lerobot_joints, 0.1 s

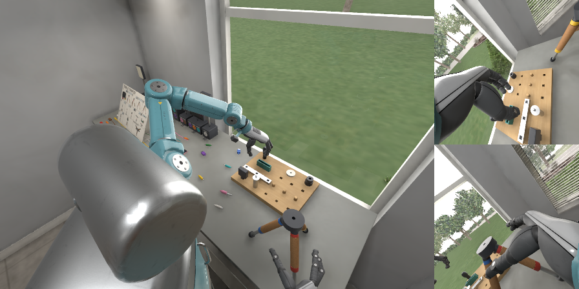R joints 46 31 -83 122 147 40 -17, 393 94 241, 9 99 -9, 100 -9 0, 96, tips 16 -12 123, 24 106 124, 7 106 125. L joints 50 118 -60 122 93 -33 13, 351 500 255, 0 0 -100, -100 -1 0, 46, tips 15 -17 124, 23 -77 125, 6 -77 125. Torso joints 344. Base. Camera 215 -142 863, -4 76 -65, 100 0 -6
{"right_j1.pos": 46.0, "right_j2.pos": 30.5, "right_j3.pos": -82.6, "right_j4.pos": 122.4, "right_j5.pos": 147.4, "right_j6.pos": 39.7, "right_j7.pos": -17.2, "right_grip.pos": 100, "right_thumb_x.pos": 15.6, "right_thumb_y.pos": -12.4, "right_thumb_z.pos": 123.0, "right_index_x.pos": 23.7, "right_index_y.pos": 105.5, "right_index_z.pos": 124.3, "right_middle_x.pos": 6.5, "right_middle_y.pos": 106.2, "right_middle_z.pos": 124.7, "left_j1.pos": 49.8, "left_j2.pos": 118.3, "left_j3.pos": -59.9, "left_j4.pos": 121.6, "left_j5.pos": 93.3, "left_j6.pos": -33.1, "left_j7.pos": 12.8, "left_grip.pos": 48, "left_thumb_x.pos": 15.2, "left_thumb_y.pos": -16.5, "left_thumb_z.pos": 124.2, "left_index_x.pos": 23.4, "left_index_y.pos": -77.1, "left_index_z.pos": 125.2, "left_middle_x.pos": 6.2, "left_middle_y.pos": -77.4, "left_middle_z.pos": 124.8, "t1.pos": 344.4, "forward.pos": 0.0, "left.pos": 0.0, "turn_left.pos": 0.0}

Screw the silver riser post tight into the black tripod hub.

{"right_j1.pos": 46.9, "right_j2.pos": 27.2, "right_j3.pos": -82.8, "right_j4.pos": 119.4, "right_j5.pos": 148.2, "right_j6.pos": 40.0, "right_j7.pos": -17.5, "right_grip.pos": 95, "right_thumb_x.pos": 15.6, "right_thumb_y.pos": -7.5, "right_thumb_z.pos": 123.9, "right_index_x.pos": 23.7, "right_index_y.pos": 97.9, "right_index_z.pos": 125.2, "right_middle_x.pos": 6.5, "right_middle_y.pos": 100.3, "right_middle_z.pos": 124.7, "left_j1.pos": 47.2, "left_j2.pos": 118.2, "left_j3.pos": -59.5, "left_j4.pos": 124.1, "left_j5.pos": 81.4, "left_j6.pos": -32.5, "left_j7.pos": 29.6, "left_grip.pos": 48, "left_thumb_x.pos": 15.4, "left_thumb_y.pos": -16.1, "left_thumb_z.pos": 124.3, "left_index_x.pos": 23.4, "left_index_y.pos": -77.2, "left_index_z.pos": 125.1, "left_middle_x.pos": 6.2, "left_middle_y.pos": -77.4, "left_middle_z.pos": 124.7, "t1.pos": 344.4, "forward.pos": -0.1, "left.pos": 0.2, "turn_left.pos": 0.0}
